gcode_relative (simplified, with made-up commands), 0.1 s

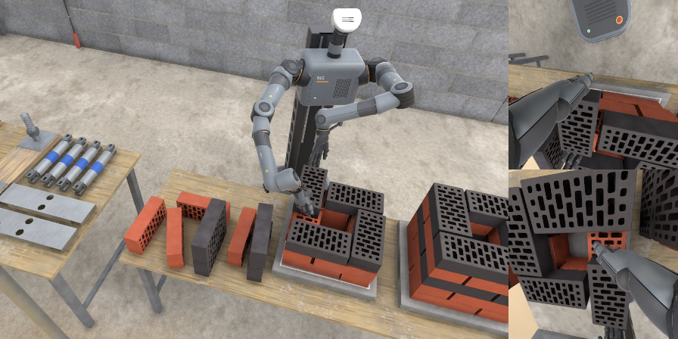R 626 -145 305, -41 86 -29, 21 -22 -95, 28, tips 58 103 74, 33 143 96, 6 153 101, -22 146 94. L 414 -41 281, 86 27 -44, 32 37 87, 28, tips 58 -103 74, 33 -143 97, 6 -153 101, -22 -145 96. Base. Camera 1565 -546 1455, -69 9 -72, 8 100 5

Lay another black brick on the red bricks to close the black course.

T1 G91 G1 X5.1 Y-4.9 Z-2.7 A-0.2 B-1.2 C0.4 S28.4
T2 G91 G1 X-6.5 Y-0.5 Z-3.0 A0.5 B0.8 C-1.0 S28.5
M100 (base) -0.1 0.0 -0.1
